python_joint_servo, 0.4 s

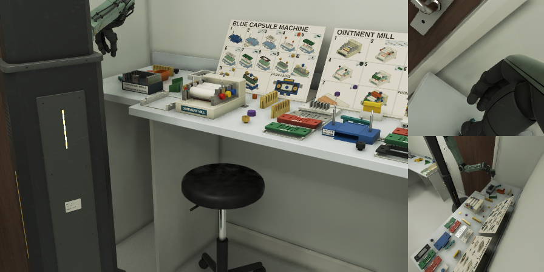R joints 62 13 96 39 -84 -74, 450 -407 159, 17 -18 -97, 97 22 13, 28, tips 20 32 149, 31 79 150, 8 80 150, -14 49 79. Torso joints 826. Base. Camera -1432 378 533, 78 -52 -35, -55 -83 -1
arm.servo_j([1.089, 0.228, 1.676, 0.689, -1.471, -1.285])
arm.gripper.move(0.028)
arm.move_thumb(0.020, 0.032, 0.149)
arm.move_index(0.031, 0.079, 0.150)
arm.move_middle(0.008, 0.080, 0.150)
arm.move_ring(-0.014, 0.049, 0.079)
torso.move(0.826)
base.move(0.000, 0.000, 0.000)

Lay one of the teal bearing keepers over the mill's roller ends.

arm.servo_j([1.089, 0.229, 1.675, 0.689, -1.471, -1.289])
arm.gripper.move(0.043)
arm.move_thumb(0.019, 0.015, 0.151)
arm.move_index(0.028, 0.100, 0.153)
arm.move_middle(0.007, 0.064, 0.134)
